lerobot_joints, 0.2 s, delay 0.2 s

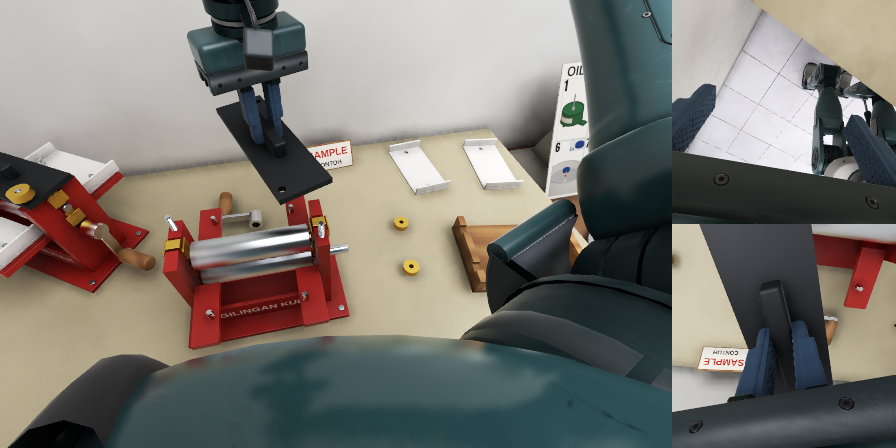R joints 117 39 -105 103 -70 88 61, 444 -157 254, 1 0 -100, 1 100 0, 15. L joints 14 118 13 112 127 -103 26, 300 387 377, 0 0 -100, 0 -100 0, 110. Torso joints 379. Base. Head -33 51. Camera 94 -41 501, 53 -34 -78, -54 -84 0
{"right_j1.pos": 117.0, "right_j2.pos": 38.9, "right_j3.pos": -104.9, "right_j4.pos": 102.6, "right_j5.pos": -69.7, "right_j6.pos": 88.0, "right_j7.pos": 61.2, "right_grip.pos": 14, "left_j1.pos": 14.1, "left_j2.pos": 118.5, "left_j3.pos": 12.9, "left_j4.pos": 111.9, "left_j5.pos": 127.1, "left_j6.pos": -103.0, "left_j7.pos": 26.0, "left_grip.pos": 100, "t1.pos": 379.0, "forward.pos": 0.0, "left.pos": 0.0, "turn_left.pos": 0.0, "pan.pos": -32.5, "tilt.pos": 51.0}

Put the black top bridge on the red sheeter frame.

{"right_j1.pos": 116.7, "right_j2.pos": 34.8, "right_j3.pos": -99.0, "right_j4.pos": 111.3, "right_j5.pos": -67.7, "right_j6.pos": 88.5, "right_j7.pos": 36.4, "right_grip.pos": 0, "left_j1.pos": 14.1, "left_j2.pos": 118.6, "left_j3.pos": 13.0, "left_j4.pos": 111.8, "left_j5.pos": 127.3, "left_j6.pos": -103.1, "left_j7.pos": 25.9, "left_grip.pos": 100, "t1.pos": 377.8, "forward.pos": -0.1, "left.pos": 0.0, "turn_left.pos": 0.0, "pan.pos": -32.5, "tilt.pos": 50.9}
